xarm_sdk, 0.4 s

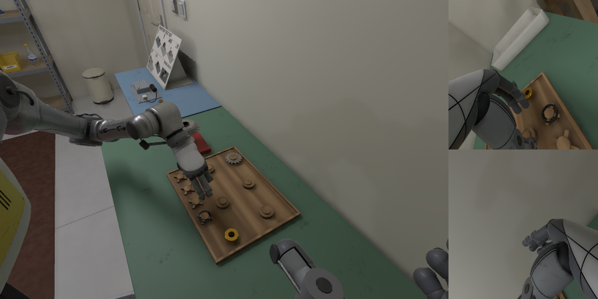R 535 -233 507, 14 99 -3, 94 -14 -31, 104, tips 9 -10 133, 25 112 135, 7 113 135, -11 113 131. L 461 212 102, 21 -4 -98, -32 94 -11, 47, tips 13 -19 134, 25 -83 135, 7 -82 135, -11 -43 71. Base. Camera 428 -276 654, 17 75 -64, 97 -25 -3
right.set_servo_cartesian([535.3, -233.3, 507.1, -95.2, -71.9, -3.0])
right.set_gripper_position(850)
right.move_thumb(8.8, -10.0, 133.1)
right.move_index(24.9, 112.2, 134.9)
right.move_middle(6.5, 112.7, 135.3)
right.move_ring(-11.4, 113.1, 131.3)
left.set_servo_cartesian([460.7, 211.9, 101.6, -173.9, 10.6, -160.3])
left.set_gripper_position(385)
left.move_thumb(13.5, -19.3, 133.6)
left.move_index(25.4, -82.5, 135.4)
left.move_middle(6.9, -82.5, 135.1)
left.move_ring(-10.7, -43.3, 71.5)
base.move(0.0, 0.0, 0.0)

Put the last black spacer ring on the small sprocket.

right.set_servo_cartesian([535.3, -233.5, 507.1, -95.2, -72.0, -3.0])
left.set_servo_cartesian([460.2, 168.2, 62.6, -177.6, 0.2, -161.5])
left.move_thumb(13.0, -19.3, 133.5)
left.move_index(25.4, -82.6, 135.4)
left.move_middle(6.8, -82.7, 134.9)
left.move_ring(-10.7, -43.3, 71.6)
base.move(-0.1, 0.0, 0.0)
